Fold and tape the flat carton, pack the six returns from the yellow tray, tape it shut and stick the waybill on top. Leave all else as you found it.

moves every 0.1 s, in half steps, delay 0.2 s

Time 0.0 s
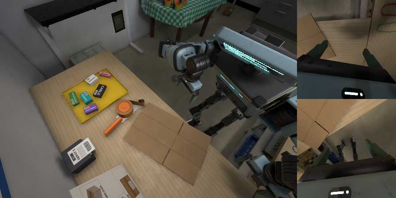C558 R547654351500600500458500591110e524634416 L599658254500600500543500410110e663638231

hold
R500496500 L500496500
R500486500e502486501 L500486500e502486501
R502472501e503470503 L500472500e504470501
R502462501e505460504 L500460500499500502500e503460503
R500454500499500502500e506458500 L502454501e499460502
R500446500e506452500 L502448501e497456503
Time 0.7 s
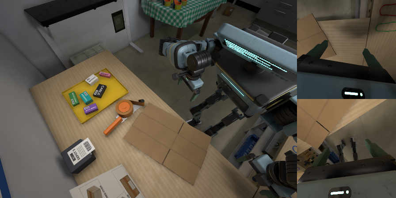C558 R547648351500600500457500591110e525628417 L599652254499600500543500410110e664632232

R500450500e508454502 L500452500e497456503
R500464500e505464504 L500464500e499462502
R500462500e506462502 L500462500e501462502
R500456500e508456502 L500456500e501458502
R500458500e507456504 L500456500e501456502
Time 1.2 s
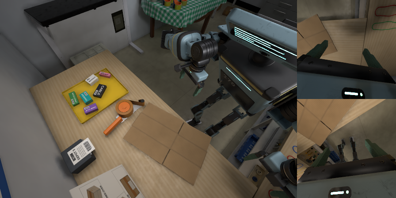C558 R547635352499600499458500591110e527616417 L599639254499600500543500410110e663621233

R500456500e507454504 L500454500e501452502
R500458500e508458502 L500458500499500502500e503458503
R500466500e508468502 L500468500e503468503
R502462501e510464503 L500462500e501464504
R500456500e511454505 L500456500e501454504
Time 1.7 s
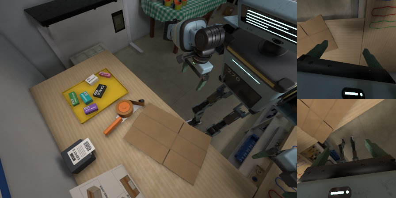C558 R547624352499600499458500591110e529605418 L599628254498600500543500410110e664610233

R500464500e511462505 L499464502e501460504
R500466500e512466503 L499466502e500464506
R498470499e513466506 L500470500501500498500e504462507
R498484499e512474508 L501484498e507466506
R498498499501500498500e507490504 L498498499501500498500
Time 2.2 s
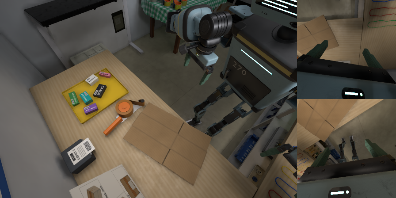C558 R547614352499600499457500590110e532594419 L599618254499600500543500410110e664599235

R498504499 L498504499
hold
hold
hold
hold
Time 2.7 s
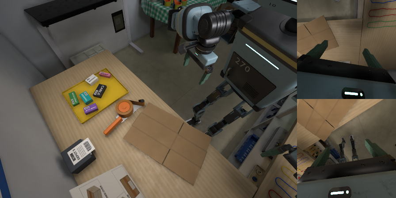C558 R547614351500600500457500590110e533593419 L599618254500600500543500410110e665597235

B502498506
B506493517
B511487532
B516482545
B520479556
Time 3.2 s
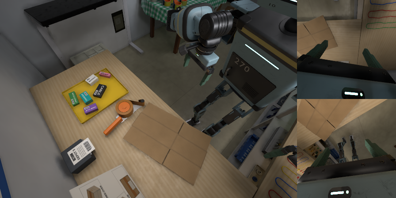C558 R545614346499600500451500587110e528593415 L604618252500600500549500413110e669597238

B523476565
B525474571
B526472573
B526473572
B525474569
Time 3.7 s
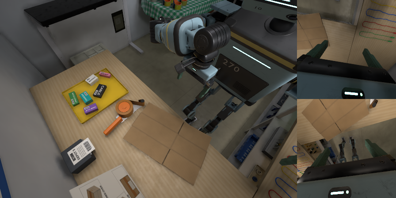C558 R539614328500600500433500574110e506593389 L617618250500600500567500426110e686597252

B522477562
B518480553
B514485542
B509490528
B505495513
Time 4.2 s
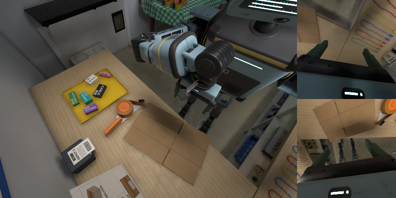C558 R537614310500600500418500558110e492593362 L631618251500600500582500442110e698597268

hold
hold
hold
hold
hold
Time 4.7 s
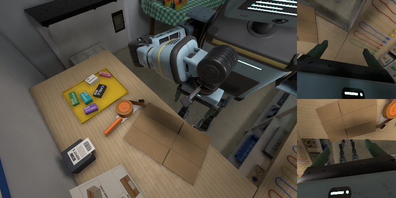C558 R538614308500600499417500556110e491593359 L633618251500600500583500444110e699597269

hold
hold
R500508500503514497500e496492505 L474514495498500516500
R500516500508530494500e492482512 L444528486495502534497
R501524498511546491500e491472518 L411544477484508549500
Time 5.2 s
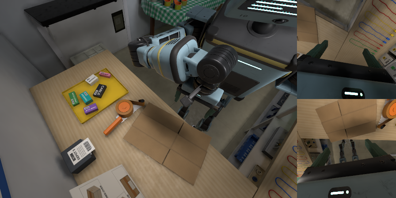C558 R538614308501600500419500559110e490592360 L630619251495600499583504444110e699597270

R501530498514558487496e492462521 L388554470472512563497
R499536498518566488500e491466523 L382560468457516563500
R499540498520568489500e495488511 L388556470444522557500
R499542496520570489500e491512508 L401548476436528550500
R497544495521570491496e490522507 L418540483434532543496
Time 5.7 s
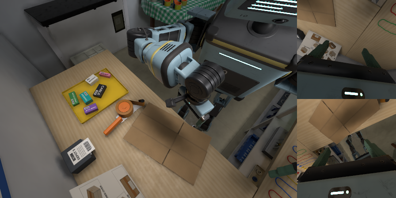C558 R538623308514598511461495592106e488585364 L602633243447581475567522429104e704606273

R497542495520566495500 L432532491436532536500
R497542495520562497500 L445530497437532530500
R497544497521562498500 L452528501438534526500
R495546495523562498500 L457530506439538524500
R493550494525564501495 L462530510438540522497
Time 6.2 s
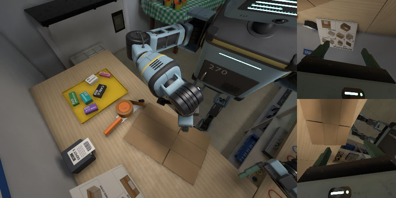C558 R537635306528594517521476595102e486591365 L585642240417539460539489409100e705617275

R491556495526566505500 L467532513434542521507
R489560495525568507497e497514503 L476534518434546519497
R489562495524568509500 L485538523435548515500
R487564494525568513496 L492538527435548510500
R485572496527568516500 L499542533435550509500
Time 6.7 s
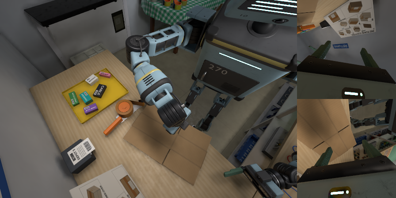C558 R534652305536591519576460550090e485596366 L576652244401504490504434425094e701636279

R480572496522568519496 L507540535438552505496
R478574498518566524500 L518542538439554501500
R477578500515564529494 L530546542438556497496
R475580501510564532500 L543552548442556492500
R472580502502562536494e501498496 L555556549444556486497
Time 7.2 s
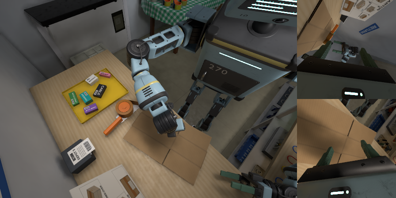C558 R529671304529594516596472493080e486601365 L580663253406509532482406473086e693642278

R472578504493556538500 L569562549447554481500
R479566502488546534496 L569560543455546481497
R485548500486532527500 L556548531467534484500
R491530502488518520500 L534532518480520488500
R496512501493508509500 L515516506493508494500
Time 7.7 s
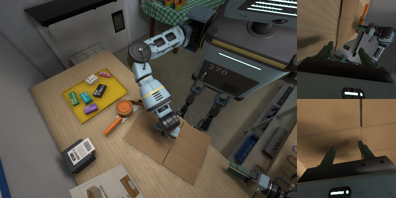C558 R523690304504600503586498450070e487602363 L596678265431542558467409526080e695636275

hold
hold
R500500500
R501502498
R500506494
R500508492500498500500
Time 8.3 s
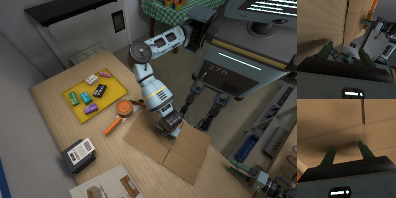C558 R522691304500600500585500447070e487602363 L598680266434545560466411530080e695636275

R500508494
R501508496
R501510498
R500512500
R500512500
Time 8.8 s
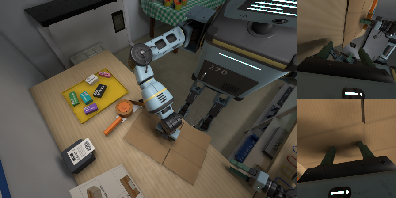C558 R522694303500600500585500448070e488603362 L598680266434545560466411530080e695636275

R500500500
hold
hold
hold
hold
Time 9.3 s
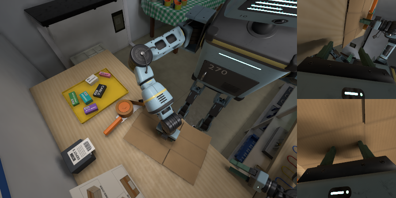C558 R522694303500600500585500448070e488604362 L598680266434545560466411530080e695636275

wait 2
R500506500
R502514501
R505518497502502501500
R510518493502504501500
R522516481502506501500
R534514468502508501500
R541512460502512501500
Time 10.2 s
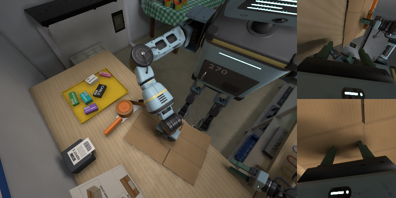C558 R523694302500600500584500446069e489604360 L598680266434546560466411530080e695636275

R546512455502514501500
R549512454500514500500
R548512456500514500500
R540512463500512500500
R530512473500508500500
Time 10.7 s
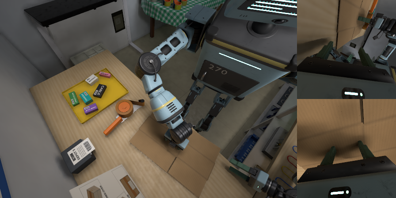C558 R534694291500600500578500437069e500608349 L598680266434545560466411530080e695636275

R519512485500506500500
R510512493
hold
hold
R501488498
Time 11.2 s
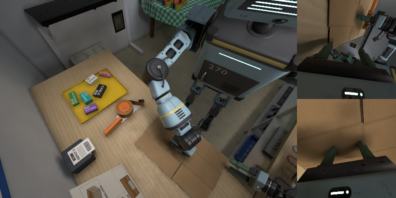C558 R540694286500600500574500433069e504609346 L598680266434545560466411530080e695636275

R499476504502500501485
R488466526
R476470555500500500481
R459476580
R450486596501498498490
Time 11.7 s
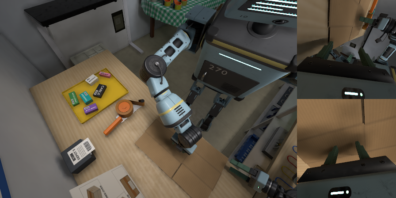C558 R536688293500600500574500433043e498604350 L598680265434545560466411530080e695636275

R448494604502498499500
R446500607502500501490e440480585
R446504607
R447506605502498499488
R451512600502498499500
